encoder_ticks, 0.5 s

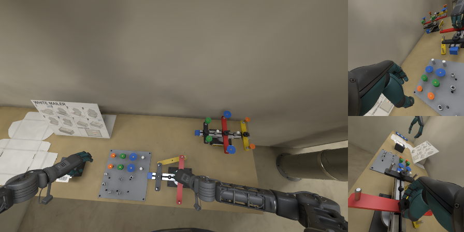R joints 6 47 -79 122 -2 -43 27, 182 -41 983, 0 -1 -100, 50 87 -1, 24, tips 10 27 124, 23 67 125, 5 67 125, -10 40 61. L joints 30 107 -87 120 -8 9 67, 271 450 1098, 1 1 -100, -80 60 0, 45, tips 15 -17 124, 21 -77 126, 4 -77 125, -12 -77 122. Torso joints 656. Base. Camera 219 -3 1796, 40 -2 -92, -5 -100 0
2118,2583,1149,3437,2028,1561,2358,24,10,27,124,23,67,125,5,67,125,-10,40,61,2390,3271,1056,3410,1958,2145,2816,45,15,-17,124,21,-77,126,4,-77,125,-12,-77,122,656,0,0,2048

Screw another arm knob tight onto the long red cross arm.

1878,2465,1293,3428,1678,1355,2740,8,23,59,111,22,50,121,5,50,118,-10,41,57,2388,3270,1059,3412,1958,2144,2818,45,15,-17,124,21,-77,126,4,-77,125,-12,-77,122,655,0,0,2048
